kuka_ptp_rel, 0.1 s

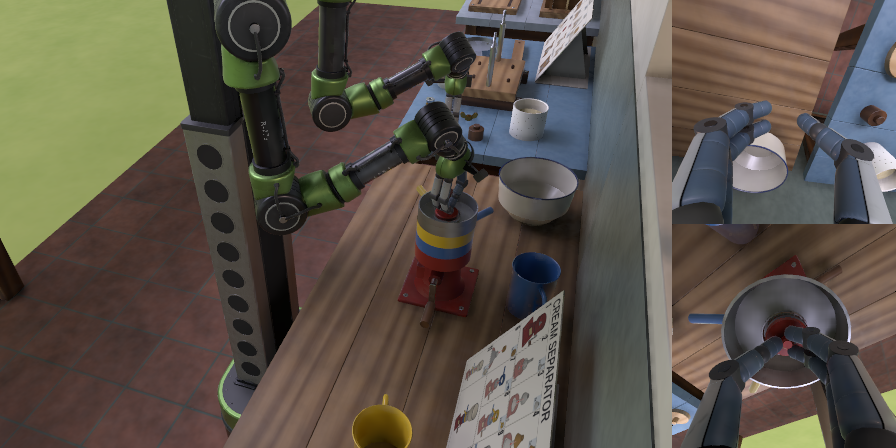R joints -30 -4 123 21 -84 151, 395 8 256, -1 0 -100, -44 -90 1, 3, tips 0 -10 145, 12 9 146, -12 11 147. L joints 29 -12 128 -36 -95 -124, 322 430 241, 0 0 -100, -9 100 0, 27, tips 0 23 146, 12 -21 147, -12 -21 146. Torso joints 705. Base. Camera 540 -1064 1041, -29 73 -62, 94 34 -3

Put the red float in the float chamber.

R: PTP_REL {A1 0.01, A2 -0.05, A3 -0.07, A4 0.01, A5 0.10, A6 -0.05}
R: GRIP(0.0)
L: GRIP(27.8)
